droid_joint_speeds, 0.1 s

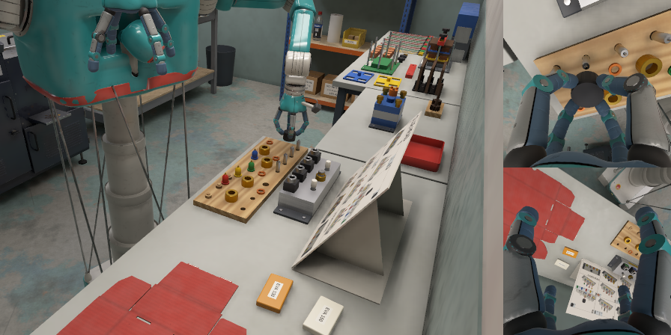R joints 96 60 -63 103 110 -103 -22, 416 -199 1242, 0 0 -100, 0 100 0, 126, tips 0 -73 123, 72 0 123, 0 72 123, -72 0 123. L joints 54 83 -85 121 -108 60 7, 329 382 898, 0 0 -100, 67 -74 0, 32, tips 0 23 122, 23 0 122, 0 -22 123, -23 0 123. Torso joints 546. Base. Camera 1009 -571 1434, -57 65 -50, 73 68 6

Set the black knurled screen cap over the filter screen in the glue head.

[0.00, 0.00, 0.00, 0.00, 0.00, 0.00, 0.00, 0.00, 0.000, 0.000, 0.000, 0.000, 0.000, 0.000, 0.000, 0.000, 0.000, 0.000, 0.000, 0.000, 0.12, -0.39, 0.32, -0.41, 0.26, 0.36, 1.90, 0.86, 0.000, 0.000, 0.000, 0.000, 0.000, 0.000, 0.000, 0.000, 0.000, 0.000, 0.000, 0.000, 0.000, 0.000, 0.000, 0.00]
